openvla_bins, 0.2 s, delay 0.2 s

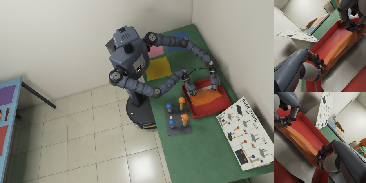R 481 21 1566, 26 70 66, 38 56 -74, 0, tips 18 48 121, 23 61 125, 7 54 124, -10 43 56, -22 42 51. L 651 -27 1560, 26 70 66, 9 -70 71, 0, tips 17 -47 121, 25 -58 126, 6 -56 124, -10 -43 56, -22 -42 51. Base. Camera 1489, -21 -50 -84

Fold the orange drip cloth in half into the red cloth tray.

127 126 135 128 128 128 0 128 128 128 128 128 128 128 128 128 128 128 128 128 128 128 128 125 134 128 128 128 0 128 128 128 128 128 128 128 128 128 128 128 128 128 128 128 128 128 128
